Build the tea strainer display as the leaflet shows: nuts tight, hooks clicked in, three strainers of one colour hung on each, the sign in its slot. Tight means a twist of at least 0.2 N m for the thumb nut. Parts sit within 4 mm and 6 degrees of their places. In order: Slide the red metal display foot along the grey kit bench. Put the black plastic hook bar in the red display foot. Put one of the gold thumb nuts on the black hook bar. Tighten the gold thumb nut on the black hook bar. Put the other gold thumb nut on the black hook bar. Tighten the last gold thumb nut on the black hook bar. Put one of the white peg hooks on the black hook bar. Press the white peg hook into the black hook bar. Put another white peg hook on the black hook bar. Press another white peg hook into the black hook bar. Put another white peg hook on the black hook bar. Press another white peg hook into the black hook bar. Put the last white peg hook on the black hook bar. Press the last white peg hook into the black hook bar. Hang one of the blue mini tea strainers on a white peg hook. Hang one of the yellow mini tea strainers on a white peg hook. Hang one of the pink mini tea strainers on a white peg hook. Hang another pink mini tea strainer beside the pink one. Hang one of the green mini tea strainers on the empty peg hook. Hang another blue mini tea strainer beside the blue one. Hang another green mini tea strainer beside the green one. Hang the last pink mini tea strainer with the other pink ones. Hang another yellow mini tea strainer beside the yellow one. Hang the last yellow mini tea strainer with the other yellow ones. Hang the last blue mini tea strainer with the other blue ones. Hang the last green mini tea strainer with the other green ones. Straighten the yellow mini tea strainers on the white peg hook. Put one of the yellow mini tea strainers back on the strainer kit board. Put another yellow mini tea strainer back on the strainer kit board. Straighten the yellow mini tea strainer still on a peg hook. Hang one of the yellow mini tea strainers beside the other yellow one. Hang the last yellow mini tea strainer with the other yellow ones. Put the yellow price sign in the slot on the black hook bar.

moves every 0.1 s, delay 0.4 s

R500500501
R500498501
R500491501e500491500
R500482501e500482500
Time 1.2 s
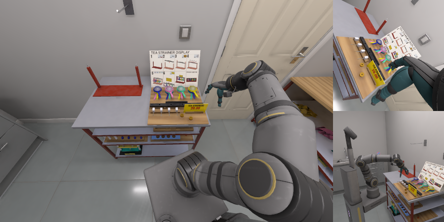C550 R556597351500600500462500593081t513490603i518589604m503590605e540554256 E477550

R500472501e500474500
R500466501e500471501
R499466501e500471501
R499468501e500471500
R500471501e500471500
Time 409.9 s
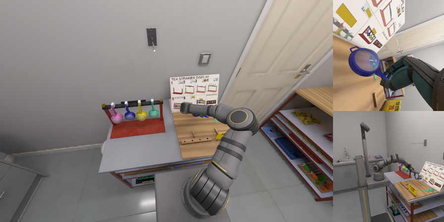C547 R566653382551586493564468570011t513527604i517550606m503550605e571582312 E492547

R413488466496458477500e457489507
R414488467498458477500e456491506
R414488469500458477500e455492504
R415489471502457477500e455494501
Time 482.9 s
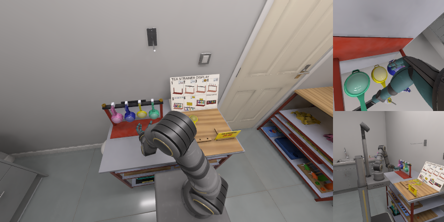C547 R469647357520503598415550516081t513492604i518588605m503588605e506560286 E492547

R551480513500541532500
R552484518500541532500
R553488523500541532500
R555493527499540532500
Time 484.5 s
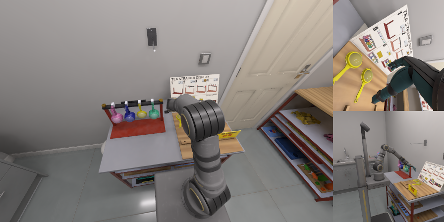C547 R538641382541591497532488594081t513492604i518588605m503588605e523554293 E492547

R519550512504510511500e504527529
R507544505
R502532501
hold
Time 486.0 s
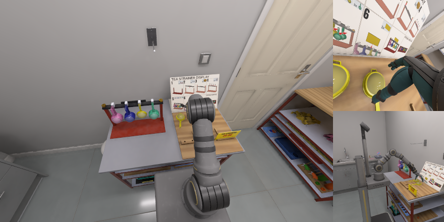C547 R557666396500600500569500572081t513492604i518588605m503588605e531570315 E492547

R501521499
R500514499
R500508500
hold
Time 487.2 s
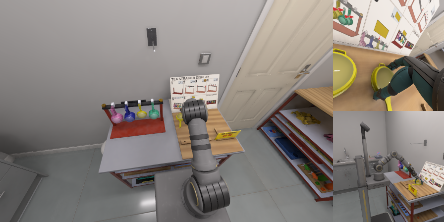C547 R557678396500600500569500573073t513498605i518581606m503586605e528577320 E492547

Rm500494500
hold
Rm500495500
Rt500504500i500499500m500499500
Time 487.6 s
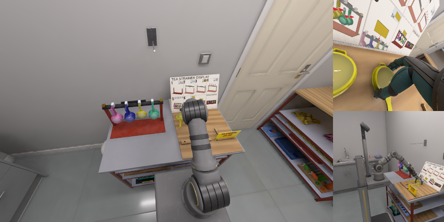C547 R557678396500600500569500573068t513500604i518580605m503581605e528577320 E492547

Rt500509501i500496501
Rt500512501i500494501m500498500
Rt500510501m500497501
Ri500495500m500495500
hold
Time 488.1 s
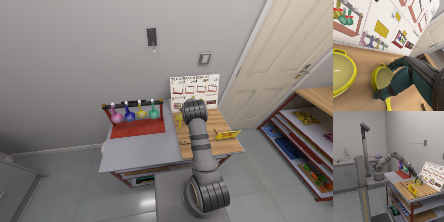C547 R557678396500600500569500573069t513498604i518581606m503578605e528576320 E492547

hold
R500491500
R500480500
R499467499500499499500
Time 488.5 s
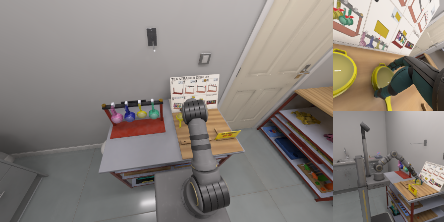C547 R557678396500600500569500573065t513501605i518579606m503579605e528576320 E492547

R495459496499496497500e502475481
R484457489495488490500
R471459481491479483500
R460467474488471476500
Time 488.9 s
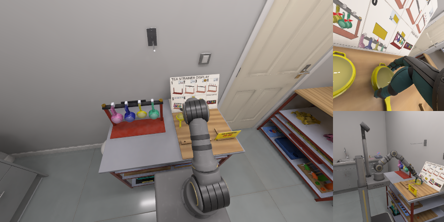C547 R557674396500600500569500573065t513501605i518579606m503578605e528575319 E492547

R454474470487467472500
R450481468488465471500
R449485466489464470500
R447489464490463471500
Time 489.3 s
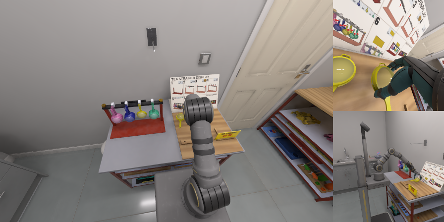C547 R552662392512599495558497581065t513501605i518579606m503578605e527567312 E492547

R447492463492462471500
R446494462493462471500
R446495462495461472500
R446496463496461472500
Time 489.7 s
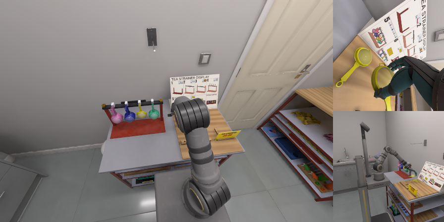C547 R538655382544590494522495597065t513501605i518579606m503578605e520560302 E492547

R448497464497461472500
R448498466498461473500e487497478
R449499468499460473500
R448499470499460474500
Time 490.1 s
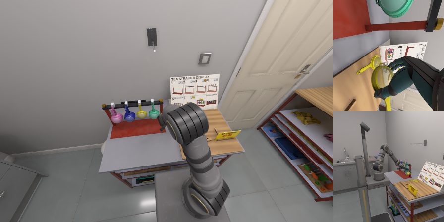C547 R521652371569572513480502598065t513501605i518579606m503578605e515557293 E492547

R449500473500460474500
R449500477502460474500
R450500481503459475500
R451499485504459475500
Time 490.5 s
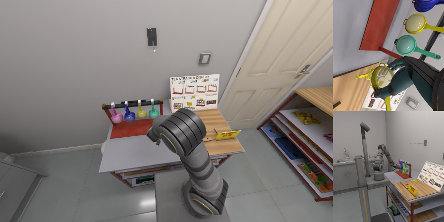C547 R505651361575550543443516580065t513501605i518579606m503578605e511555286 E492547

R452498489505458476500
R454498494506458476500
R456498499508458477500
R459498505509459477500
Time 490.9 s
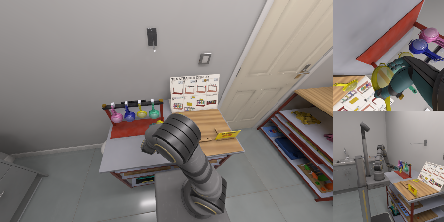C547 R488650355560529575421535550065t513501605i518579606m503578605e507556282 E492547

R462498510509460478500
R469500520508466481500
R477501528507473485500
R486503531505483490500t499509500m501495500
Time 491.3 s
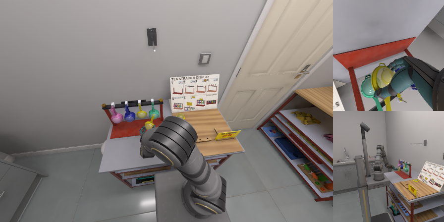C547 R472651353525511596417554515065t513501605i518579606m503578605e505559281 E492547

R492503529
R497502520
R500501511500499500500
hold
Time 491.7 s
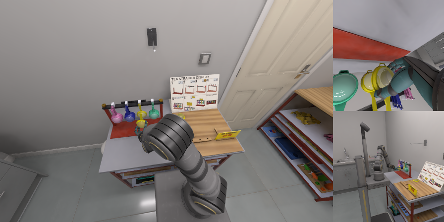C547 R460651359491501600429570493065t513501605i518579606m503578605e504561284 E492547

hold
hold
hold
hold
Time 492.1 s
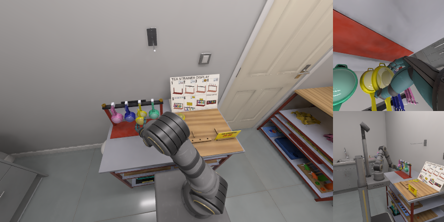C547 R459649365486499599431572491065t512501605i518579606m504578605e503560288 E492547

R501500507501499500500
R500500514502498500500
R499501520
R499502523
R498503523501499500500
R499503523t501509501i499495501m500495500
R498503519501500500500
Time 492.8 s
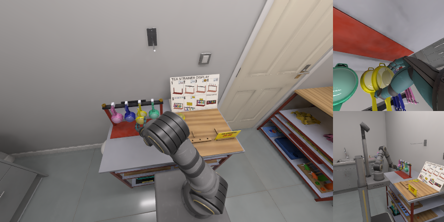C547 R458652366485499599431572491065t512501605i518579606m504578605e503564289 E492547

R499503515502500500500
R500503509
R500503506502500501500
R501502504502500501500
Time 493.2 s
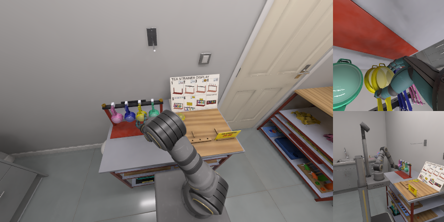C547 R458650374484497599432572491065t512501605i518579606m504578605e502564293 E492547

R501502503503500501500
R501502502
hold
hold
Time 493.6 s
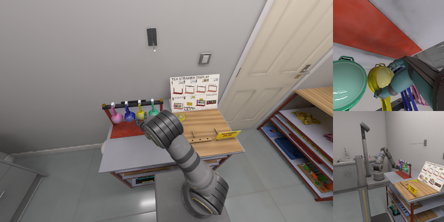C547 R458651377484495599431572492065t513501605i518578606m504578605e500566295 E492547

hold
Rt500507500i500497500m500497500
Rt500502500i500499500m500499500
Rt500499500i500501500m500501500
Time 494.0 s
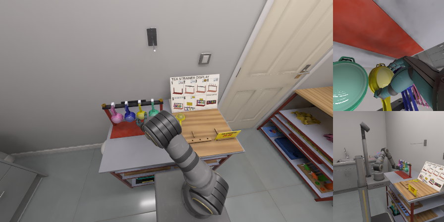C547 R458652378484493598431572494065t513501605i518578606m504578605e499568296 E492547

Rt500499500i500502500m500502500
Rt500499500i500502500m500502500
Rt500498500i500503500m500503500
Ri500502500
Rt500497500m500504500
Ri500501500
